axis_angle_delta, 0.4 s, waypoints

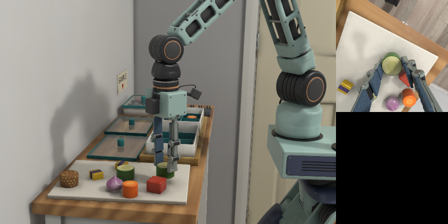R 408 249 70, -1 0 -100, -66 75 1, 44. Base. Camera 333 1313 459, 6 -97 -24, -100 -7 1

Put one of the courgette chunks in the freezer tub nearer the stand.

position: -0.5 -5.1 5.7; rotation: -0.67 0.74 -0.06 0.1; gripper: 4.1
